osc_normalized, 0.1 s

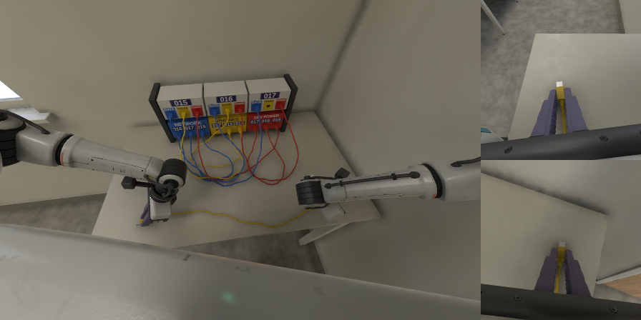R 414 -283 25, 34 -58 -74, -87 -50 0, 15. L 249 347 28, -30 54 -79, 88 48 0, 15. Base. Camera 143 11 579, 58 8 -81, 14 -99 0

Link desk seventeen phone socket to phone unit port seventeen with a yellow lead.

[0.037, 0.017, 0.047, -0.008, -0.002, 0.048, 0.86, 0.067, 0.012, 0.073, -0.004, 0.000, -0.108, 0.86, 0.000, 0.000, 0.000]
